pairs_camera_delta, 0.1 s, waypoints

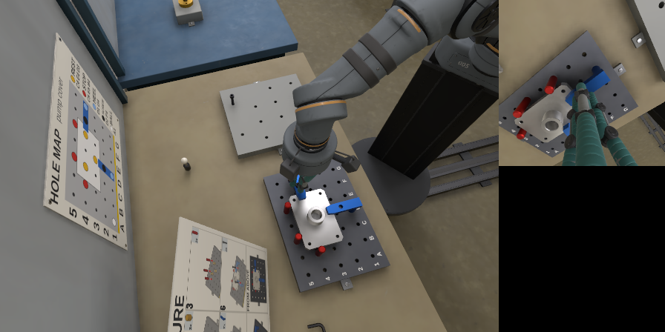R 121 43 724, 4 48 88, -34 -82 46, 12. Base. Camera 1606, -4 -47 -88

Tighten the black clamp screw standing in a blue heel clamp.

position x=+1 y=+0 z=+0 rotation rx=+0.4 ry=+7.2 rz=+13.0 grip=-12 | base forward=+0 left=+0 turn_left=+0.0
